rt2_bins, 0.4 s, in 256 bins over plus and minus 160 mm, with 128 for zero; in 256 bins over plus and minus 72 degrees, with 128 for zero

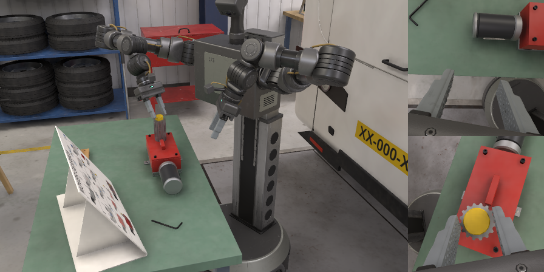R 417 -83 1027, 1 53 -85, 100 0 0, 40. L 442 253 1076, 33 -27 -91, -64 -77 0, 54. Base. Camera 1261 1070 1633, -62 -65 -45, -72 69 -1

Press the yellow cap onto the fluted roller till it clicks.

0 128 118 140 128 128 128 161 128 128 128 128 128 128 131 128 128 128
